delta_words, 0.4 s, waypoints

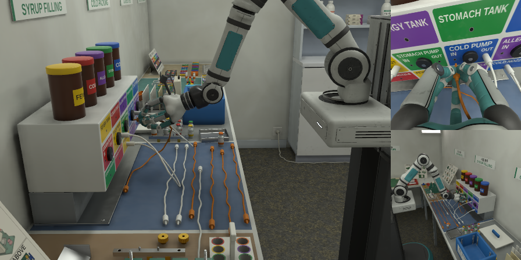R -184 396 1268, -93 37 3, 34 82 46, 9, tips 0 -10 145, 12 -3 146, 9 10 145, -8 11 145, -10 -3 145. Base. Camera 1375, -1 33 94, 100 2 0

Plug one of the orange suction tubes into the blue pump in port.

R up 1 tipaway 0 open 9t500523483i467510472m479474473r519473474l531510473 B500500500
